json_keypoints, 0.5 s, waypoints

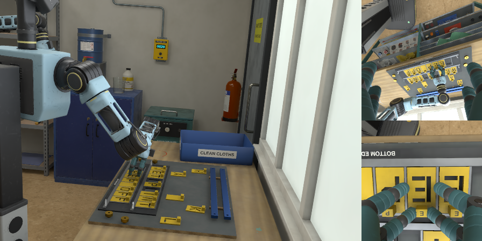R 410 -244 41, -12 21 -97, 93 37 -3, 30, tips 19 -23 131, 19 23 131, -19 13 129, -19 -14 129. L 301 141 444, -1 -34 -94, 100 0 -1, 112, tips 19 66 131, 19 -66 131, -19 -66 131, -19 66 131. Base. Camera -900 -1044 652, 88 41 -23, 43 -90 7
{"right": {"points": [424.3, -268.6, 157.4, 387.1, -253.0, 41.7, 433.6, -234.4, 40.1], "thumb": [18.6, -23.3, 131.3], "index": [18.6, 23.0, 131.3], "middle": [-18.6, 13.3, 129.1], "ring": [-18.6, -13.9, 129.1]}, "left": {"points": [302.3, 181.7, 557.2, 367.3, 140.3, 444.0, 235.6, 140.9, 444.8], "thumb": [18.6, 66.1, 131.0], "index": [18.6, -66.1, 131.0], "middle": [-18.6, -66.1, 131.0], "ring": [-18.6, 66.1, 131.0]}, "base": [0.0, 0.0, 0.000]}

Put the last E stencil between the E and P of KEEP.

{"right": {"points": [423.8, -270.7, 166.2, 381.5, -257.0, 50.6, 438.0, -234.4, 48.7], "thumb": [18.6, -29.5, 131.3], "index": [18.6, 29.2, 131.3], "middle": [-18.6, 22.0, 129.9], "ring": [-18.6, -22.5, 130.1]}, "left": {"points": [302.7, 181.3, 557.2, 367.6, 140.0, 443.9, 235.9, 140.5, 444.9]}, "base": [0.1, 0.1, 0.000]}
